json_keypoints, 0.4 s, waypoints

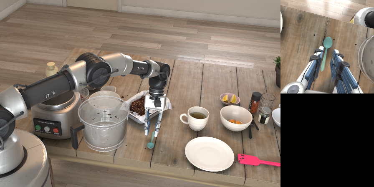R 626 -5 813, -25 -25 -94, -70 71 0, 27. Camera -37 -861 1731, 47 68 -56, 83 -55 3
{"arm": {"points": [656.1, 24.8, 925.0, 642.4, -21.3, 812.7, 609.8, 11.9, 812.6]}}

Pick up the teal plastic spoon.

{"arm": {"points": [661.1, 25.1, 897.4, 647.9, -21.2, 785.1, 615.0, 11.7, 785.0]}}
